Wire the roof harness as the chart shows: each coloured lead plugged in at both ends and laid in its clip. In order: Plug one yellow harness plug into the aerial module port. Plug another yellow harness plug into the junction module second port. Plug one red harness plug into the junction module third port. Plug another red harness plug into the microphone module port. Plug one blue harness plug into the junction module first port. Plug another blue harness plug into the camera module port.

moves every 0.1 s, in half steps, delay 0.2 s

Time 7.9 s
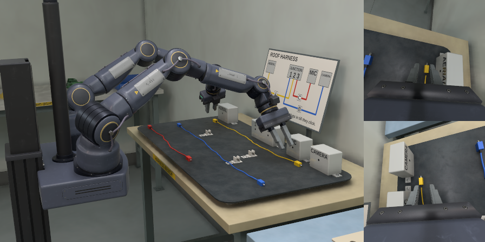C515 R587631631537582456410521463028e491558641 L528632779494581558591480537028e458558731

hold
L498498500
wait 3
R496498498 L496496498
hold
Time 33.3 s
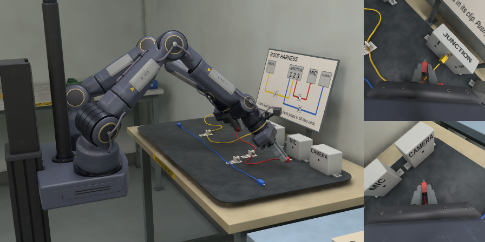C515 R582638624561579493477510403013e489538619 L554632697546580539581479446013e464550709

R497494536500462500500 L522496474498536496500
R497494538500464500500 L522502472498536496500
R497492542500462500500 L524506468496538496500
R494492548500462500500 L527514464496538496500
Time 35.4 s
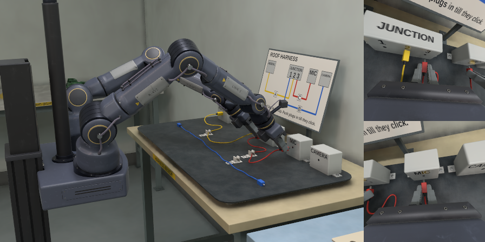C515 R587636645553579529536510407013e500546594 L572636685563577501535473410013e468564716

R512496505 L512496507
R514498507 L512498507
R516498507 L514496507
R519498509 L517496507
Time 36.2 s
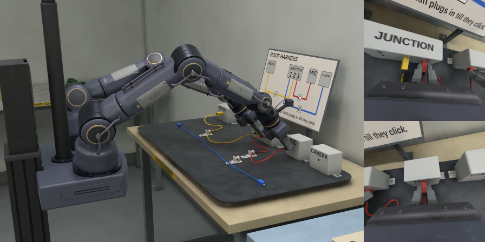C515 R591636646552581529535510407013e502550595 L576636686562578501535473410013e470569715

R504498502 L502496502
R500498502 L496496500
R496498500 L492496497
R494498500 L492496497
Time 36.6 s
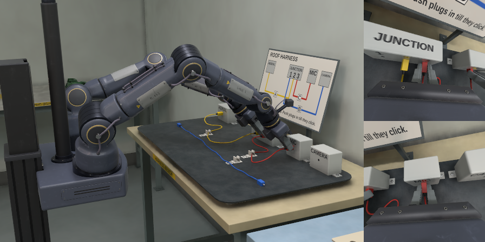C515 R591636646552580529535510407013e502549594 L576636686563578501535473410013e470567716

hold
L492496499
hold
L496496500
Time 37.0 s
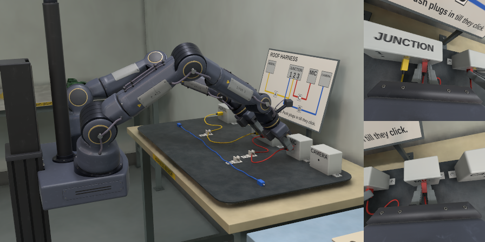C515 R591636646553579529535510407013e501548594 L576636686564577501535473410013e470566716

L496496500500500500500
hold
hold
L496498500
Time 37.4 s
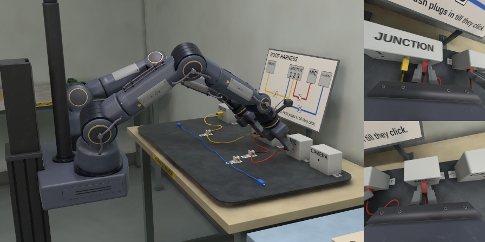C515 R591636646554579529535510407013e501548594 L576636686564577501535473410013e470566716

hold
hold
hold
R494498500500500500515 L496498500500500500515
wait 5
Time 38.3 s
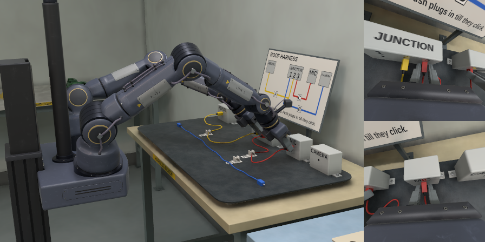C515 R590636646554579529535510407028e501548594 L576636686564577501535473410028e470566716

hold
R492488497500502500500 L490488499500498500500
R481474493500508500500 L477474492500492502500
R465458485500516500500 L459456491500484502500
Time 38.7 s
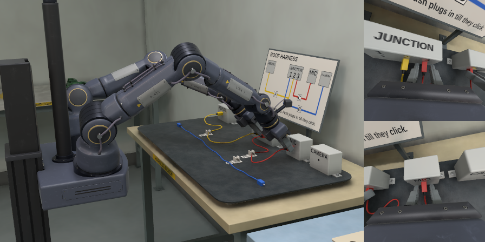C515 R590635646554579529535510407028e500547594 L575635686564577502535473410028e469566716

R452444476500524500500 L444446496502478502500
R450452468500530500500 L436454519502470504500
R461474461498536500500 L432474545502464504500
R471492456498538502500 L431494567502462504500
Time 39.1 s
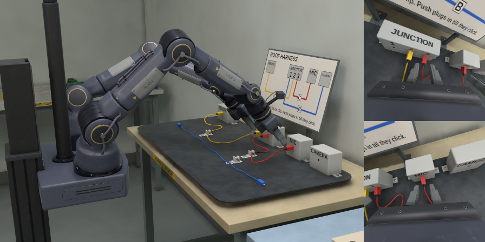C515 R580625640558579518516511402028e490535599 L563625687560578514553474419028e464553714

R473498456500538500500 L430500575502462504500
R474500452500540500500 L430500575502462506500
R475498454500538500500 L432500573502462506500
R476498452500538500500 L430500575504460506500
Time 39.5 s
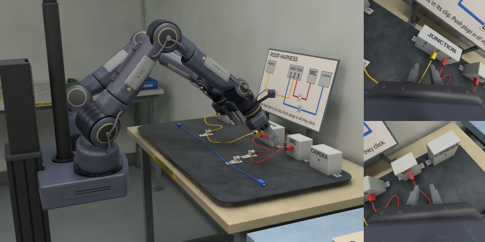C515 R575625630561579501487511401028e481529610 L549625703552580531574477436028e457544717

R473500454498540500500 L430500575504460504500
R473500454498538500500 L432500573502462504500
R473500454500538500500 L430500573502462504500
R474500452500538500500 L430500573504462506500
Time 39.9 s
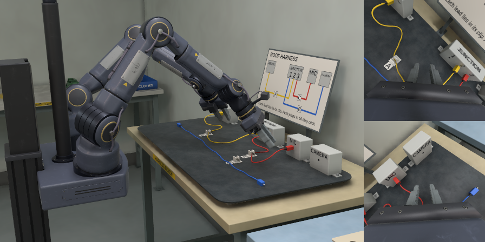C515 R571625621559579485463510408028e476528621 L536625717540581544588480457028e450539720

R473500454500538500500 L430498573504462506500
R475500456500538500500 L432500571502462504500
R474500452498540500500 L430500573502462504500
R474502452498538500500e503510516 L430502571502462504500
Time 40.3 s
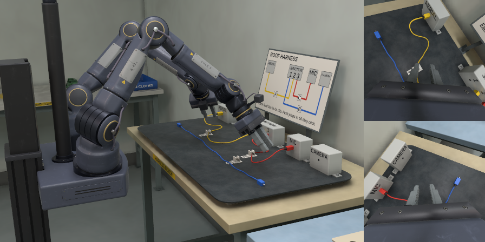C515 R565625611553579470439511422028e473529627 L521625733523581554597484483028e445536724

R473504454500538500500e507510511 L430504571502462504500
R475510456500536500500e511516515 L435510565504464504500
R473520458500536500500e515522519 L435520563504464504500
R473528460500532500500e519524519 L438528555502466504500
